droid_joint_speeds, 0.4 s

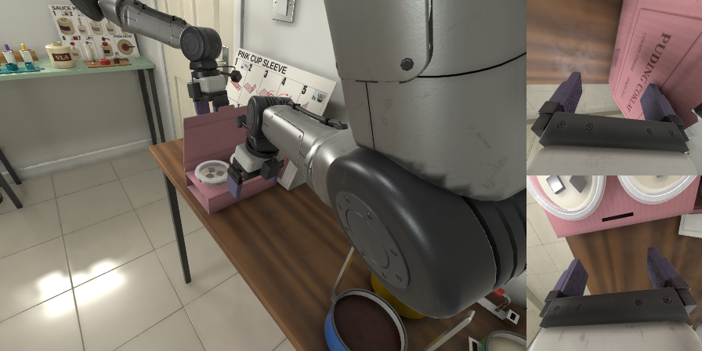R joints 14 28 -71 101 27 -69 -22, 265 -57 94, 0 21 -98, 100 -2 0, 94. L joints 18 44 -69 116 39 -69 64, 284 151 164, -1 -23 -97, -2 -97 23, 93. Torso joints 642. Base. Camera -22 -398 441, 55 59 -59, 77 -63 8

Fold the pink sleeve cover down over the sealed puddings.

[0.01, 0.14, 0.06, 0.01, 0.17, 0.18, -0.14, 0.56, 0.00, -0.37, -0.13, -0.35, -0.19, 0.05, 0.06, 0.00, -0.001, 0.000, 0.000, 0.000]
